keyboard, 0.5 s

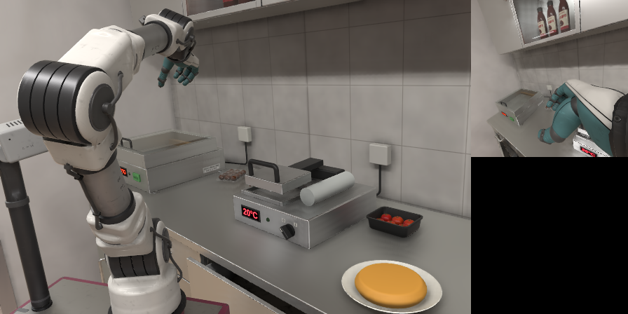R -181 55 1105, -52 68 51, 57 -17 80, 50, tips 15 15 124, 21 79 125, 4 80 125, -12 80 122. Camera 551, -2 25 97, 100 9 0

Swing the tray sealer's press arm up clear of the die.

> d82 f72 w28 k2 e5 l13 thumb 0 -8 1 index 0 5 1 middle 0 1 1
